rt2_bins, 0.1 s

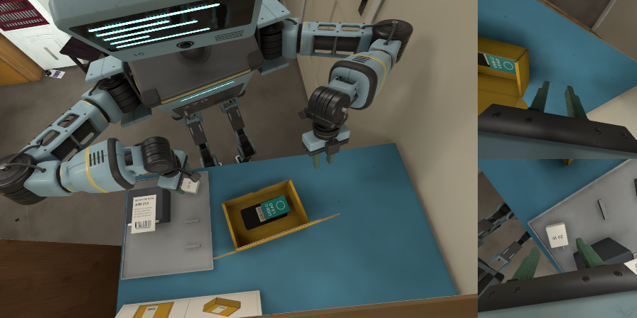R 348 -177 87, 0 1 -100, 85 -53 0, 71. L 480 241 140, 34 0 -94, 4 100 1, 32. Base. Camera 647 -31 798, -38 6 -92, 36 93 -9

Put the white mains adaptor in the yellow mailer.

0 129 129 121 128 128 128 91 128 128 128 128 128 128 181 128 128 128
